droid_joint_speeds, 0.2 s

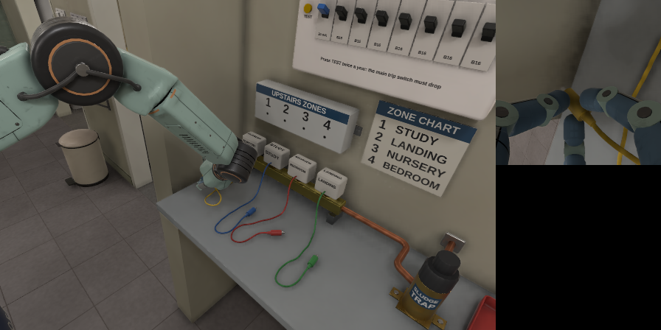R joints 21 53 81 -115 -59 -133, 607 -38 63, 30 69 -66, -26 -61 -75, 12, tips 0 -17 147, 13 3 147, -12 3 145. Torso joints 290. Camera 118 -540 584, 67 48 -56, 60 -80 3

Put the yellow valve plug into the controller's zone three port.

[0.03, -0.51, 0.32, -0.14, 0.36, 0.69, 1.00, 0.000, 0.000, 0.000, 0.000, 0.000, 0.000, 0.000, 0.000, 0.000, 0.000]
